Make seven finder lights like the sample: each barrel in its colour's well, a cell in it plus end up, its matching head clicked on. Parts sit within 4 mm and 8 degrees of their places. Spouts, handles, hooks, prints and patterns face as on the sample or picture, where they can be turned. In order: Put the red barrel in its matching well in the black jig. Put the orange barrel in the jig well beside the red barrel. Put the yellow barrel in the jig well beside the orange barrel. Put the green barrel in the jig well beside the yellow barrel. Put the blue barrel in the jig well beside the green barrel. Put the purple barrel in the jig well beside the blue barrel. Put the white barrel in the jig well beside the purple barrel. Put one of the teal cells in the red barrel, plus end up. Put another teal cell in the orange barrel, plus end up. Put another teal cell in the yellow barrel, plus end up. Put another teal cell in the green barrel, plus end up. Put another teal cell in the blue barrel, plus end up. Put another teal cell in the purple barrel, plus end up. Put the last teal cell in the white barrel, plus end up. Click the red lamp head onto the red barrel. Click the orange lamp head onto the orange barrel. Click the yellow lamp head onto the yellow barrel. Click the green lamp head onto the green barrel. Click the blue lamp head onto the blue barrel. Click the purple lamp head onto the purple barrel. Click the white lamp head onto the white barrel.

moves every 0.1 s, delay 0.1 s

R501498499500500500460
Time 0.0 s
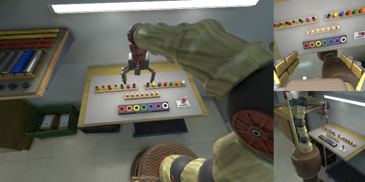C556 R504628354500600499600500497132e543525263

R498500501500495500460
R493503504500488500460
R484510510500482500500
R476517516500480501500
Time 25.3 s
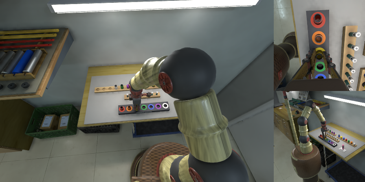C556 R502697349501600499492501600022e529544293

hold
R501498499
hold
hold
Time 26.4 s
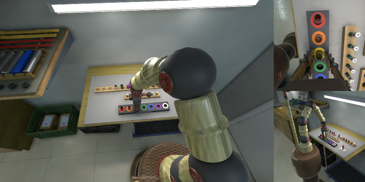C556 R502697349500600499492501600035e529544293

R498459504
R495454509500500500503
R485466523
R477488537
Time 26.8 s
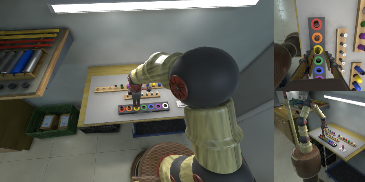C556 R500682352500600500492500600035e532538286

R471504546
R470508548
R471508546
R473507544
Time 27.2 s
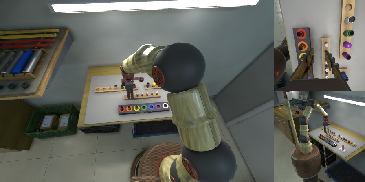C556 R489683370501600498491502600038e526544297

R473506544
R472506544
R474507541
R478506535
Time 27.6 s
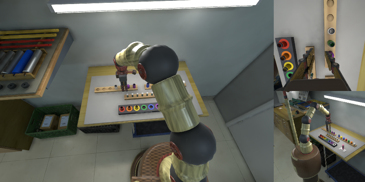C556 R477686388501600498491502600038e518555310

R485503524
R491500514
R497499506
hold
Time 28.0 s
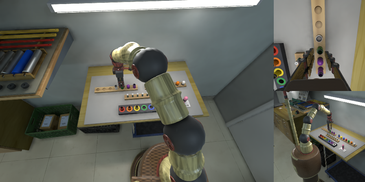C556 R472688396500600498491502600038e514562317

hold
R501498499
hold
R501503499
R500512499
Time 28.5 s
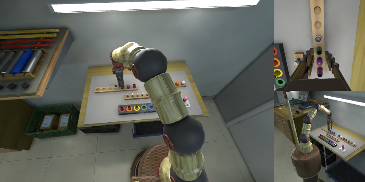C556 R471689397500600499491501600038e513563318

R500518499
R500518499
R501513499500500500462
R502507498
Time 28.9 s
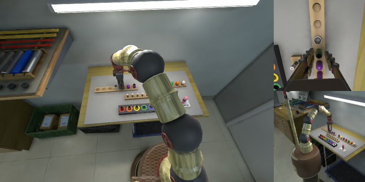C556 R471695398500600499491501600038e512566320

R502502498
hold
hold
hold
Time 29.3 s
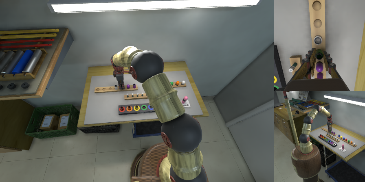C556 R471697397500600499491501600024e512567321

Re496501505
hold
hold
hold
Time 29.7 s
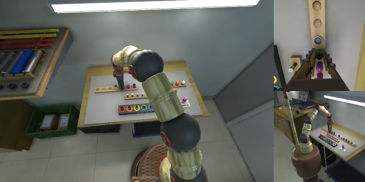C556 R471697397500600499491501600023e512567321

R501486498
R504472496
R512459488
R522459476
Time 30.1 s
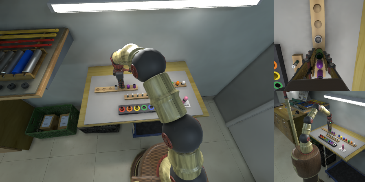C556 R472691396500600499491501600023e513564319

R532469466
R538483460
R541496457
R541501457
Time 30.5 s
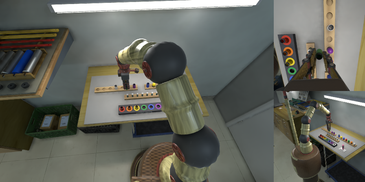C556 R484681384499600500492500600023e521551308

R541505456
R541505456
R542505456
R541506457
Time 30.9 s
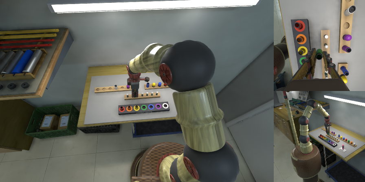C556 R501683366500600500491500600022e529543297

R537510461
R530512468
R521513478
R511511488
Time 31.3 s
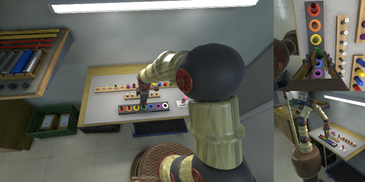C556 R514688352500600499492501600022e536539289

R505506495
hold
hold
R501498498
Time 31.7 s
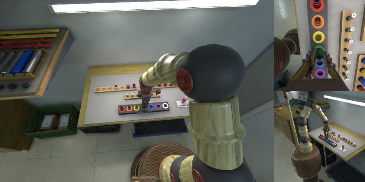C556 R516690350500600499491501600022e537539288

hold
hold
R501501500
R501504500
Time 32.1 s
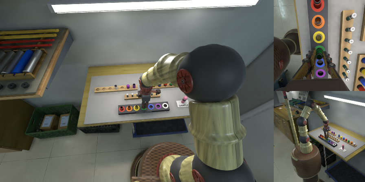C556 R516690350500600499492501600022e537539288

R501508499
R501510499
R501512498
R501512498
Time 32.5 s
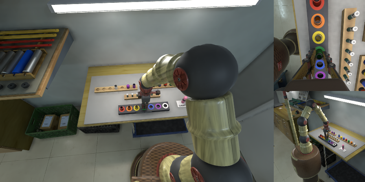C556 R516694350500600499492501600022e536541291

R501507498
R501501499
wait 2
R501499499500500500512
hold
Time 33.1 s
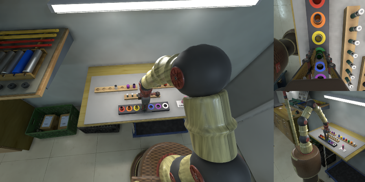C556 R516697350500600499492501600022e535542293

hold
hold
hold
hold
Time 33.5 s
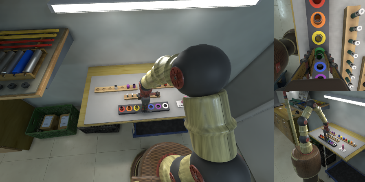C556 R516697350500600499492501600035e535542293

hold
hold
R501487499
R501475500
R501460502
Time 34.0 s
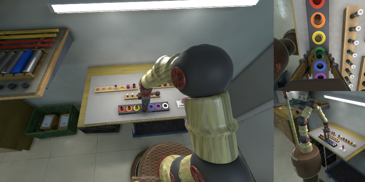C556 R516695350500600499492501600035e535542292

R503456506500500500503
R506466524
R509485540
R510501551
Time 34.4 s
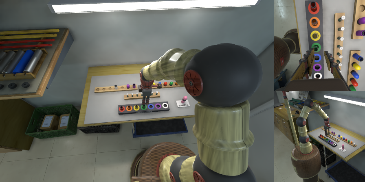C556 R516681355500600500491500600035e538536286

R511506553
R511507552
R512506549
R512505549
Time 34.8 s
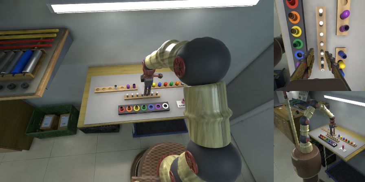C556 R520683375500600498492502600038e538543299

R511505549
R509506544
R508506536
R506505523
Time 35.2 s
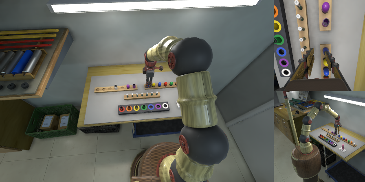C556 R525686396500600498491502600038e539552313

R504505512
R502502504
hold
hold
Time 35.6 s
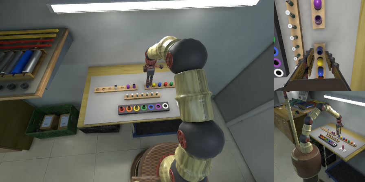C556 R526688401500600499492501600038e539556318

hold
hold
R500508499
R500516500
R501520499
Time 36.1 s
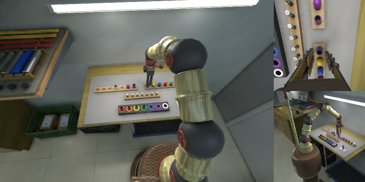C556 R526689402500600499491501600038e539556319

R501516499501500500462
R501510498
R501505498
hold
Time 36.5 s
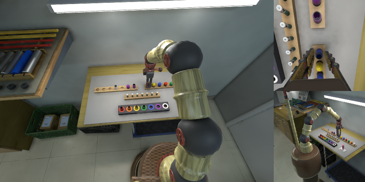C556 R526697401500600499491501600038e538560321

hold
hold
hold
hold
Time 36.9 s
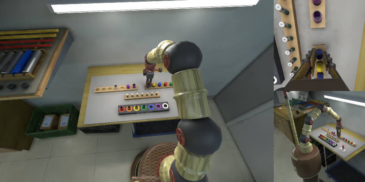C556 R526697402500600500491500600024e538560322

hold
R501486498
R501473495
R502461483
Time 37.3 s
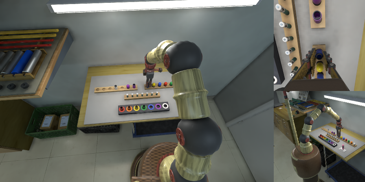C556 R526696401500600499491501600023e539559321

R503461468
R505472453
R505486445
R506496441
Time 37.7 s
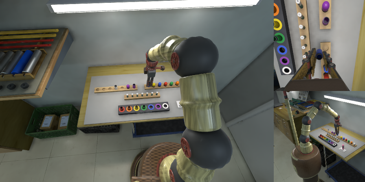C556 R526683391500600501491499600023e540548308

R505498441
R505499441
R505501441
R505508450
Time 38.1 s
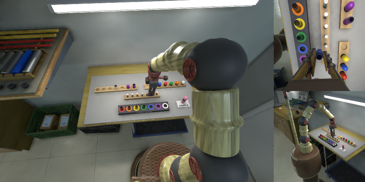C556 R528682368500600501492499600023e542539293

R504517460
R503521477
R502518490
R501509498
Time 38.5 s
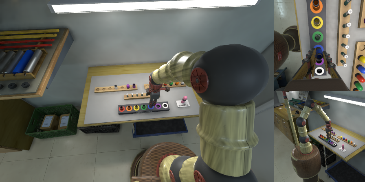C556 R529688352500600500491500600023e542538287

hold
Re498499507
hold
hold
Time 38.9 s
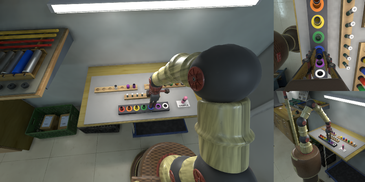C556 R529690351500600500492500600023e542538288

hold
hold
R501500499
R501503499
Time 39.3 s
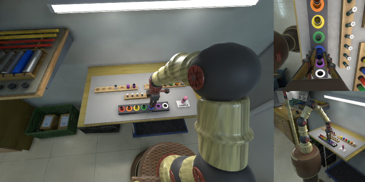C556 R529691351500600500492500600023e542538288

R501508499
R500511499
R500512499
R501511499
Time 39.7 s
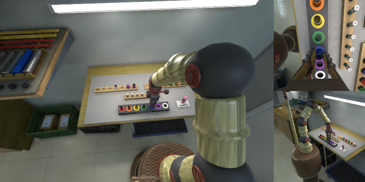C556 R529694352500600500492501600023e541540291

R502507499
hold
hold
R500498498500500500512
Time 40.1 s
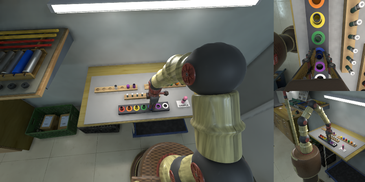C556 R529697351500600500491500600023e541541293

R500498499
hold
hold
hold
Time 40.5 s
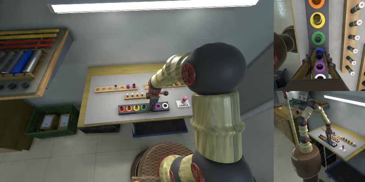C556 R529697351500600500492500600023e541541293

hold
hold
hold
R501487499
R501474499
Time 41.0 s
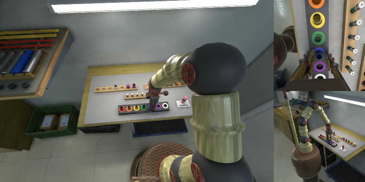C556 R529697352500600500492500600035e541541293

R498459503
R494454508499500500503
R484467524
R475489537
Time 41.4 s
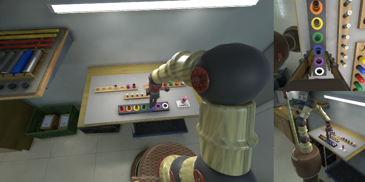C556 R528684353500600500492500600035e542536285

R470505545
R469508547
R469507545
R470506544
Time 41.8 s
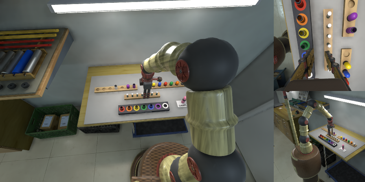C556 R519682368501600498492502600038e537541297

R469506544502500501500
R470508544
R473507540
R477506534
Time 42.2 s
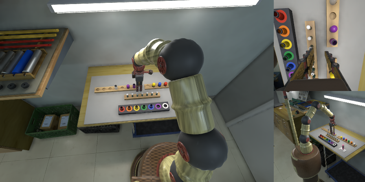C556 R505686388501600498492502600038e530551310

R484503524
R490501514
R496499506
hold
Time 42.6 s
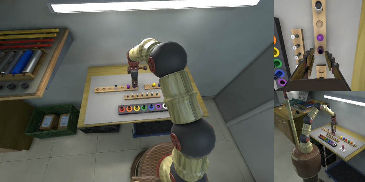C556 R497688398501600499492501600038e526557317

hold
hold
hold
R501507499
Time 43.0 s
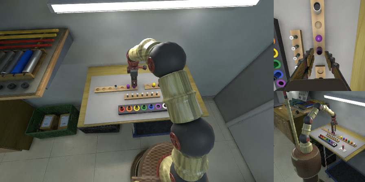C556 R497688399500600499492501600038e525558318

R501516499
R501520499
R500516499500500500462
R501510498
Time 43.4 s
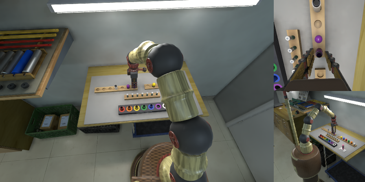C556 R497694399500600499492501600038e525561320

R501504498
hold
R501498499
hold
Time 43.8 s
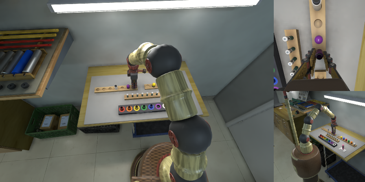C556 R497697399500600499492501600025e524562321

hold
hold
hold
R501486499
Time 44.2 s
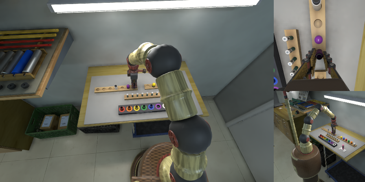C556 R497697399500600499492501600023e524562321

R503473496
R513462487
R525463474
R536472465
